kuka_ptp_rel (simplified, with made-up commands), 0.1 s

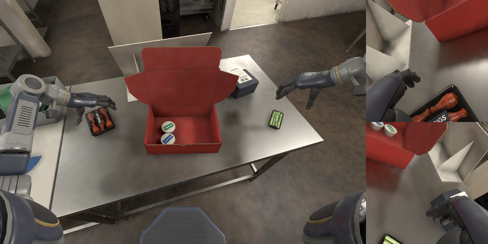R joints 66 77 -71 57 104 -86 -71, 523 -421 145, 0 0 -100, 50 87 0, 93, tips 15 -7 124, 20 100 126, 4 100 125, -12 101 122, -28 101 104. L joints 62 54 -56 66 78 -86 -67, 517 366 53, 0 0 -100, -54 84 0, 96, tips 15 32 111, 21 -125 112, 4 -125 113, -13 -126 109, -28 -117 93. Torso joints 515. Base. Head 0 55. Camera 106 0 605, 57 0 -82, 0 -100 0

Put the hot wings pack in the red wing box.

R: GRIP(92.5)
L: PTP_REL {A1 -0.07, A2 -0.65, A3 -0.14, A4 -0.61, A5 -0.37, A6 0.61, A7 -0.81}
L: SET_middle({middle_x 0.0, middle_y 1.1, middle_z 0.4})
L: SET_ring({ring_x 0.0, ring_y 1.0, ring_z 0.9})
L: SET_little({little_x 0.1, little_y 1.5, little_z 1.4})
